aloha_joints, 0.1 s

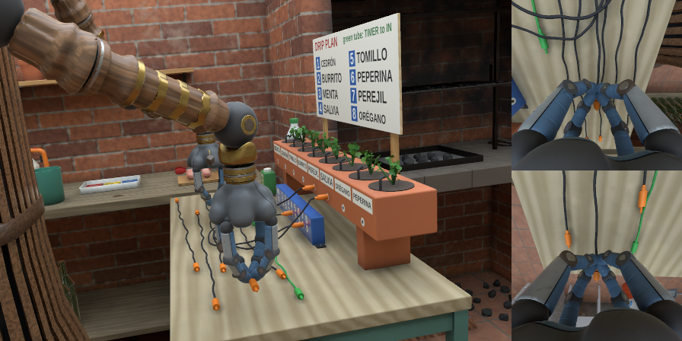R joints 82 63 -123 98 55 -65 74, 503 -462 72, 1 0 -100, 74 -67 1, 1, tips 0 -10 177, 10 0 176, 2 11 177, -11 -2 177. L joints 61 39 -116 106 34 -87 103, 481 114 71, 0 -1 -100, -71 -70 0, 4, tips 0 12 177, 11 2 177, 2 -12 176, -10 1 176. Torso joints 644. Base. Camera 402 -1271 434, 15 97 -20, 98 -17 -9
[1.069, 0.672, -2.018, 1.842, 0.596, -1.510, 1.797, 0.02, 0.000, 0.012, 0.177, 0.011, 0.002, 0.177, 0.002, -0.012, 0.176, -0.010, 0.001, 0.176, 1.434, 1.106, -2.146, 1.711, 0.964, -1.132, 1.287, 0.01, 0.000, -0.010, 0.177, 0.010, 0.000, 0.176, 0.002, 0.011, 0.177, -0.011, -0.002, 0.177, 0.644, 0.000, 0.000, 0.000]

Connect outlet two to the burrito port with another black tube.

[1.113, 0.706, -2.072, 1.989, 0.598, -1.591, 1.834, 0.00, 0.000, -0.009, 0.163, -0.018, 0.000, 0.155, 0.000, 0.017, 0.155, 0.019, 0.000, 0.155, 1.515, 1.168, -2.178, 1.881, 0.949, -1.175, 1.318, 0.00, 0.000, 0.009, 0.164, -0.017, 0.000, 0.156, 0.000, -0.017, 0.156, 0.017, 0.000, 0.156, 0.644, 0.000, 0.000, 0.000]
